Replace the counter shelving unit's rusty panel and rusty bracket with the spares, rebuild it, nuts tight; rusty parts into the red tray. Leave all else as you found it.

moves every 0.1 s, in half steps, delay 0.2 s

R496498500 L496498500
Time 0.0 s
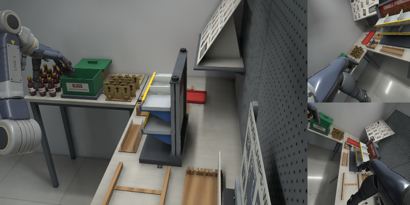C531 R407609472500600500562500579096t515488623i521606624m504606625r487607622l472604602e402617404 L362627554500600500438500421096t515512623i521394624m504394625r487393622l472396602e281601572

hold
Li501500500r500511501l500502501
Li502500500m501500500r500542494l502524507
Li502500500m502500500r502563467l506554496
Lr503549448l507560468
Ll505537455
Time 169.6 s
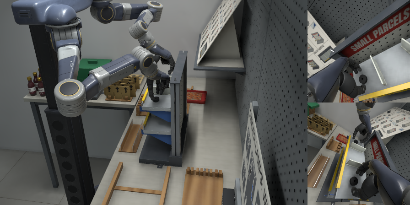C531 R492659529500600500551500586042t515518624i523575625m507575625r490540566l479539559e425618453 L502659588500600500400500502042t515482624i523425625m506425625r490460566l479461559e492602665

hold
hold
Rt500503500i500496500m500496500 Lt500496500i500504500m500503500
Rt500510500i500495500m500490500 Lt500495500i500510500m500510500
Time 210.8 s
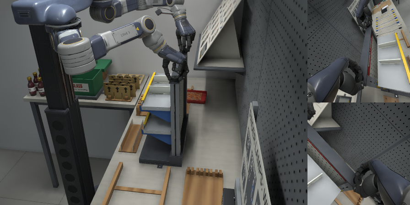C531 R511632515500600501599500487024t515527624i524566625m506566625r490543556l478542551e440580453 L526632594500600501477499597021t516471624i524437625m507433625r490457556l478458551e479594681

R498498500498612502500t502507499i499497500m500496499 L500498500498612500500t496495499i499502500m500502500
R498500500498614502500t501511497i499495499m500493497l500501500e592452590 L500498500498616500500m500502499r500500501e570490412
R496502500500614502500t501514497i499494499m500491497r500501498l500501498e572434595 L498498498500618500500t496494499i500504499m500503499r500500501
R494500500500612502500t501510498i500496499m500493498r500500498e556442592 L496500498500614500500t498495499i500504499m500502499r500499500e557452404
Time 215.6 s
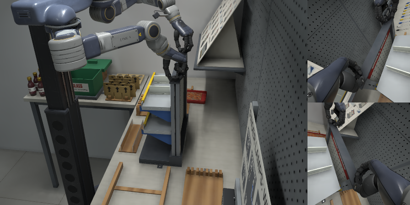C531 R511632516499600501595500531020t513531623i524564625m506569625r490543557l478541552e432580450 L526632593500600500439500580006t525458621i523440624m506434625r490458556l478458551e475584684

R500498496498588500500t508511497i499495498m499489496 L505498508498584500500t489508503i500498501m500502500r500500501l501500501e534546472
R498500496496598500500t509508498i499497499m500490497l500501499 L505498510498594500500t489510503m500501500r500501503l501501502e547540457
R498500494496608500500t509505499i498498499m500491497 L503500508500604500500t489509503i500498501r500501504l501501503e560528440
R497500490498616502500t502502500i499500500 L508500507500612500500t489510503i500500501r500501504l500501503e569510422
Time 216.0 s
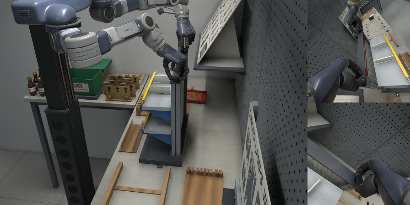C531 R511632517499600502597501477019t515533623i524563624m506570626r490543556l478541551e441578454 L526632593500600500490500600007t526458621i523438625m506434625r490457556l478458551e479591681

R493500487498620502500t499502500m499485495e586466586 L506498500500616500500m500502500r500501503l500501503e572494407
R493500489498620502500t498503499i499498500e572442595 L502500494500618500500i500501500r500501503l500501503e569482400
R491500491498618502500i499499500m499490497e556448590 L502500494500616500500e555448397
R488498495498584502500t500503499e534472560 L500498494500582500500r500500502e537444424
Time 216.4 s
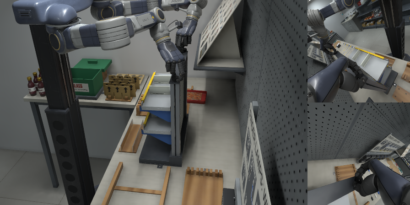C531 R513632516500600501536501407019t518532623i524564625m507569625r490543556l478542551e464568474 L526632595500600500576500565011t526462622i523438625m506434625r490459562l478460556e495593661

R488498497498538502500i499498499m498492497e516492529 L501498490500536498500t490503501l500500501
Ri499500500 L499498490500508498500
Rm498489496 Lr500500501
Rt500507498i499498499m499488495 Ll501500501
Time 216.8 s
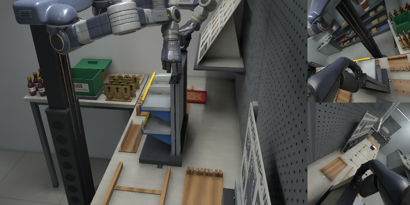C531 R512632516501600500499500400021t518530624i524563625m506569625r490543556l478542551e468564481 L527632595500600500594501533015t526465623i523435626m506434625r490459564l478461557e499586653

Ri499497499
Rt499507498 Lt491503501
Rt499509498i499496499m500488496 L499498490500498500500t491506501i500500499m500500499
Rt499510497 L499498490500494500500t490510501i500495500m500496500r500500501l500500501
Rt498510497 L499498492498498498500t490514501i500492500m500494500
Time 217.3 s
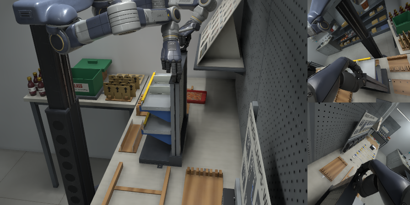C531 R512632516500600500499500400020t518530624i524563625m505568625r490543556l478542551e468564481 L527632595499600500594501534015t526465623i523436625m506433625r490459564l479461558e499586653

Rt498509497i499497499 L496498494500500498500t492511500i500493500m500495500r500501501
Rt498509498i499498500m500489496 L494500496500460500500t495508500m500497500e486502529
R490498499t498509498i499500500m500490496 L492500497500412500500t498503500r500500501
L492498503500388500500e448504591
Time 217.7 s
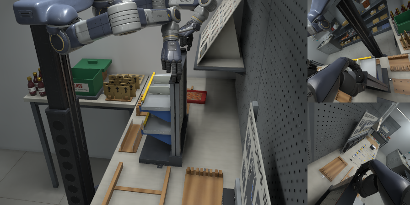C531 R512632515500600500499500400020t518529624i524562624m506566625r490543556l478542551e468564481 L527632594500600500589500546036t515479624i524428625m506428625r490460566l479461559e498586656

Rt497508498i499501500m500494498 L494498504500382500500t501499500e436494592
Rt497506499 L496500502500382500500m500499500e428484585
Rt497504499 L496500498498384500500e429466569
L496500498498396500500
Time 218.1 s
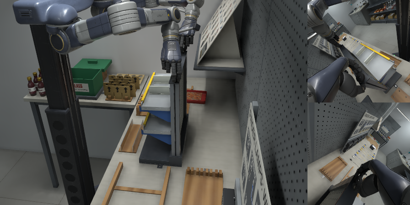C531 R512631516500600500499500400021t517530624i524564625m506568625r490543556l478542551e468564481 L527632594500600501523499597037t515480624i524427625m506427625r490460566l479461559e484584675

Rt497503499i499500500m501494498 L494500500500410500500e460476529
Rt496503499m500492497 L496500500500416498500m500500501e475500520
L496500498500420498500e491506507
Rt496505499m500492497 L496500498500422500500e504500498
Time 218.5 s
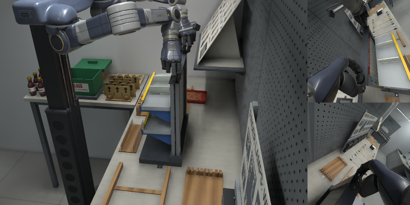C531 R512631516500600500499500400022t517529624i524564625m506568625r490543556l478542551e468564482 L527632594500600500453500589037t515479624i524428625m506426625r490460566l479461559e474578684

Rt496507498i500498499m500491497 L496500500500420500500e519512489
Rt496508498i500497499 L496500500500414500500e538524474
L496500500502408500500i500498500
Rt496509497 L498498498502402500500i500499500
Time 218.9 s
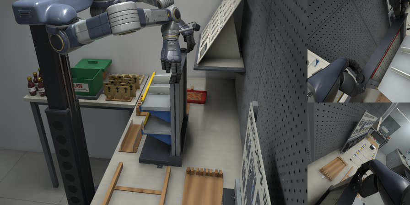C531 R512632516500600500499500400022t517529624i524565625m506567625r490543556l478542551e468564482 L527632594499600499411500546037t515479624i524427625m506427626r490460566l479461559e477581682

Rm500491496 L496496498502394498500
L496496498502388498500t500495500i500505500m500506499e575474395
Rt495510497i499496499m500490496 L496498498502386500500e564464386
Rt496513496i499495499m499489496 L494500500502384502500t500499500i500505500m500503500e546446383
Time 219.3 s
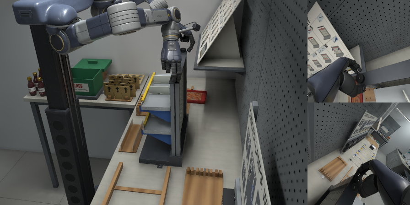C531 R512632516500600500498500400022t518529624i524564625m507567625r490543556l478542551e468564482 L527632594500600498405500469036t515478624i524428625m507427626r490460566l479461559e491575665

Rt496515496 L492500499504382502500t501495499m499505498e530442388
L494498500504404500500t504476493i499512497m499512496r500500498l500500499e516458415
Rt495514496 L492498501502452500500t506461484i497521493m499519492r500500497l500500497
Rt495513496m500490496 L494498502500486500500t507458479i496525491m499519491
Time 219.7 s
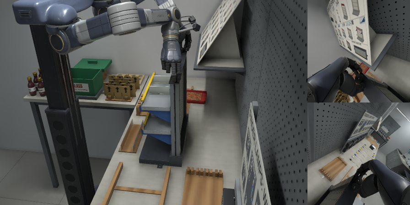C531 R512632516500600500499500400021t517529624i524564625m506566625r490543556l478542551e468564482 L527632594500600499458499409025t514473623i524430626m506434624r490460566l479461559e498564643

Rt495511496i499498499m500491496 Lt506463484i496523492m500517493r500500497l501499497
Rt495510497m500492497 Lt505471489i497520494m500513495r500500497
Rt494509498i500498500 L492498501500524502500t504479493i498515496m500509497r500500497l501499498
Rt495512497i500496499m500490496 L494498502500570502500t503487496i498510497m500505498r500500497l500500498e491516549
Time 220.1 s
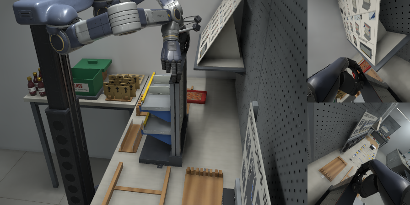C531 R512632516500600500498500400022t517529624i523564624m506566625r490543556l478542551e468564482 L527632594500600500463500407023t514471624i525431626m506435624r490460562l479460555e498564642

Rt495514496 L496500502500604500500t499495499i498507498m500501500l500500498e482538585
Rt494513496i499497499 L496500502498616500500t495500500i499505499m501497501r500499497l500500498e469550604
Rt494511497i499498500m500491497 L496500502498616500500t492496499i499504499m501500500l500499499e455556611
Rt494510497 L496500504500610498500t494488496i500503499m500505498r499498499e447570607
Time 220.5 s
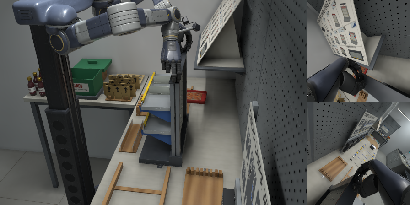C531 R512632516500600500498500400021t517529624i524564625m506566625r490543556l478542551e468564482 L527632594499600500413499451023t519472624i523435625m506434625r491459559l479459553e494570658

Rt494509497i500498499m500492497 L496498504500604498500t497481494i499508498m500508498
Rt494507498i500499500m500494498 L498498504498596498500t495480494i499509498r499499499l500500499
Rm500493497 L498498504498590498500t492481494m500509497
Rt493508498i499499500e502502502 L499498508500588500500t489484494i499511496m500507497e457538541
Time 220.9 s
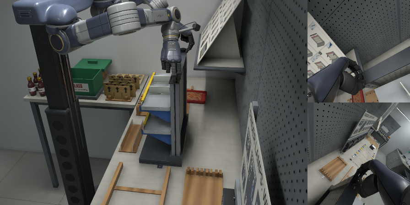C531 R512632516500600500498500400022t517528624i524564625m506566625r490543556l478542551e468564482 L527632593499600500404499527020t522469623i523434625m506435624r490458557l479459552e482583678

L499498508500586500500t493488496i500510497m500504498r500499499e474540524
L498498506498584500500t490493498i501510498m500501500e489544509
Rt494508498 L496498504498588502500m500499500
L494498504500594502500t485489497i502516497m500499500e530574468
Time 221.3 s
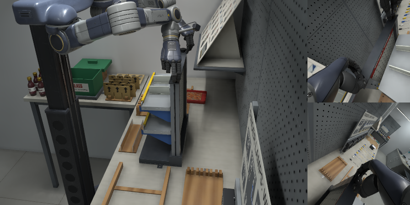C531 R512631516500600500498500400023t517528624i523564625m507566625r490543556l478542551e468564482 L527632594501600501432500574021t529469623i522427626m506438623r490457556l478459551e476589683

L490500501500602502500t485489497i503518496m500502499
Rt495507498 L486500501500614504500t482488497i504520496m500503499
Rt495507498 L480500499502626506500t478486497i506523496m500505499e573496423
L474500496503632508500t481472489i507531492m501510496e580470409
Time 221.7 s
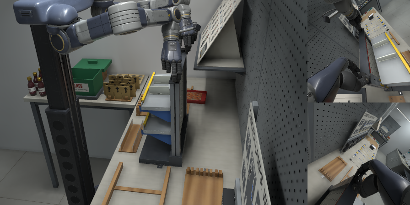C531 R512632515500600500498500400023t516528624i523564625m507567625r490543556l478542551e468564481 L530632594504600500502500600021t541466621i514422626m505439623r490457556l478459551e482602676

Rt496508498m500492497 L462500495505634508500t492461478i507535489m501514493e575464401
Rt498509498m500490497 L464498500504630504500t494513503i505500500m501489504r500503510l501502508e565438400
Ri500498499m499491497e506508502 L463496510506612506500t495522507i505496502e548418411
Rt499512497m499495498 L468492524506564504500t497523507i505489503e521448449
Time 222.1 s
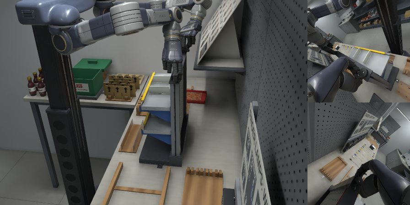C531 R513632515500600501499501400023t514527624i523563625m507565624r490543556l478542551e468564481 L531632591502600498581499558000t517453618i520444623m506448619r490458559l479460553e497593658

Rt498512497i500500499m500498499 L476494532t500508501i506487503m500495502l500500502e507486480
Rt495511497i500501500m500499499 Lt501499500i505494501e505502488
Rt493511497i499496499m500496499 Li501499500
Rt498510497i498488497m499491497 Lt502496499i498503499
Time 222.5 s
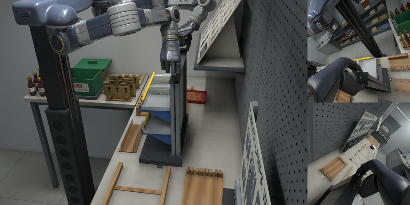C531 R511631516500600500499500400022t514530623i524568625m507567625r490543556l478542551e468564481 L526631595501600499594500534027t514475625i526431626m506434625r490460566l479461559e499586654

Rt501511497i498486496m499488496
Rt503512497m500490496 Lt500497499
Ri499491498m500493498 Li499501500
Rt504513497i499493498m500495498 Lm500502500
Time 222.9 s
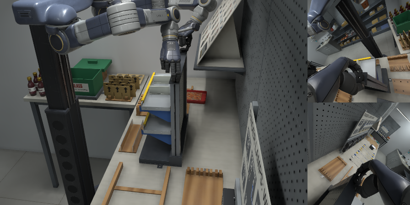C531 R511631515500600500499500400021t512529624i524564624m506564624r490543556l478542551e468564481 L527632594500600500594500534024t517473624i524434625m506434625r490460566l479461559e499586652

R498498502i498492498 L498500502t497497500
R498500500 L498500500
Rt504512497i498491497
hold
